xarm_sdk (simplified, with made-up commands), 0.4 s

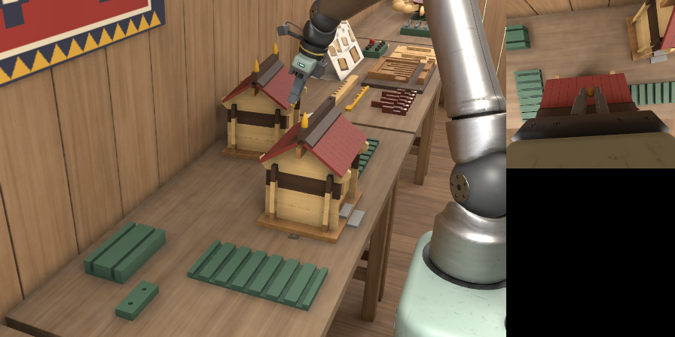R 506 -363 303, 31 0 -95, -1 -100 0, 15. Base. Camera 73 950 787, 34 -83 -45, -92 -39 1
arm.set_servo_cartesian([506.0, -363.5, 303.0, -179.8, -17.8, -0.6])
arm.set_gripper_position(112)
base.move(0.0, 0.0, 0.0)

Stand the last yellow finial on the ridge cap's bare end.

arm.set_servo_cartesian([443.6, -437.7, 329.4, -179.9, -17.7, -0.6])
arm.set_gripper_position(0)
base.move(0.0, -0.2, 0.0)
